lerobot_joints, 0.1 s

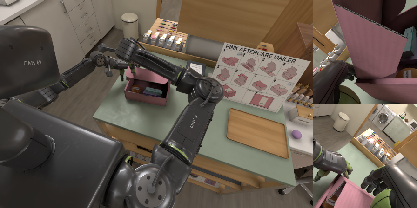R joints 88 15 -80 101 50 -89 75, 508 38 1063, 6 1 -100, 99 15 6, 42, tips 15 18 124, 21 75 126, 4 76 126, -12 76 122, -27 78 109. L joints 40 30 -37 84 61 -53 -20, 594 121 897, 19 -18 -97, -68 68 -26, 96, tips 15 12 123, 21 -104 125, 4 -106 125, -12 -107 121, -28 -104 102. Torso joints 456. Base. Camera 23 -218 1580, 53 15 -83, 35 -94 5
{"right_j1.pos": 87.8, "right_j2.pos": 15.1, "right_j3.pos": -80.4, "right_j4.pos": 101.3, "right_j5.pos": 50.1, "right_j6.pos": -88.9, "right_j7.pos": 74.5, "right_grip.pos": 44, "right_thumb_x.pos": 15.0, "right_thumb_y.pos": 18.1, "right_thumb_z.pos": 124.5, "right_index_x.pos": 21.3, "right_index_y.pos": 75.1, "right_index_z.pos": 125.7, "right_middle_x.pos": 3.9, "right_middle_y.pos": 75.5, "right_middle_z.pos": 125.7, "right_ring_x.pos": -12.4, "right_ring_y.pos": 75.6, "right_ring_z.pos": 122.1, "right_little_x.pos": -27.2, "right_little_y.pos": 77.8, "right_little_z.pos": 108.8, "left_j1.pos": 40.3, "left_j2.pos": 29.6, "left_j3.pos": -37.2, "left_j4.pos": 84.3, "left_j5.pos": 60.5, "left_j6.pos": -52.5, "left_j7.pos": -19.6, "left_grip.pos": 100, "left_thumb_x.pos": 14.9, "left_thumb_y.pos": 12.1, "left_thumb_z.pos": 123.0, "left_index_x.pos": 21.0, "left_index_y.pos": -104.2, "left_index_z.pos": 124.7, "left_middle_x.pos": 4.0, "left_middle_y.pos": -106.3, "left_middle_z.pos": 125.3, "left_ring_x.pos": -12.1, "left_ring_y.pos": -106.7, "left_ring_z.pos": 121.4, "left_little_x.pos": -27.6, "left_little_y.pos": -104.3, "left_little_z.pos": 102.1, "t1.pos": 455.6, "forward.pos": 0.0, "left.pos": 0.0, "turn_left.pos": 0.0}

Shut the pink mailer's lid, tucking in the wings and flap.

{"right_j1.pos": 86.1, "right_j2.pos": 15.5, "right_j3.pos": -81.6, "right_j4.pos": 102.4, "right_j5.pos": 47.5, "right_j6.pos": -87.9, "right_j7.pos": 75.8, "right_grip.pos": 44, "right_thumb_x.pos": 15.1, "right_thumb_y.pos": 18.3, "right_thumb_z.pos": 124.5, "right_index_x.pos": 21.3, "right_index_y.pos": 74.3, "right_index_z.pos": 125.7, "right_middle_x.pos": 4.0, "right_middle_y.pos": 75.6, "right_middle_z.pos": 125.6, "right_ring_x.pos": -12.4, "right_ring_y.pos": 75.7, "right_ring_z.pos": 122.0, "right_little_x.pos": -27.1, "right_little_y.pos": 77.8, "right_little_z.pos": 108.8, "left_j1.pos": 40.3, "left_j2.pos": 29.6, "left_j3.pos": -37.2, "left_j4.pos": 84.3, "left_j5.pos": 60.6, "left_j6.pos": -52.5, "left_j7.pos": -19.7, "left_grip.pos": 100, "left_thumb_x.pos": 15.0, "left_thumb_y.pos": 12.0, "left_thumb_z.pos": 123.3, "left_index_x.pos": 21.0, "left_index_y.pos": -106.1, "left_index_z.pos": 124.5, "left_middle_x.pos": 4.1, "left_middle_y.pos": -106.4, "left_middle_z.pos": 125.2, "left_ring_x.pos": -12.0, "left_ring_y.pos": -106.9, "left_ring_z.pos": 121.3, "left_little_x.pos": -27.5, "left_little_y.pos": -104.5, "left_little_z.pos": 102.3, "t1.pos": 455.6, "forward.pos": 0.0, "left.pos": 0.0, "turn_left.pos": 0.0}
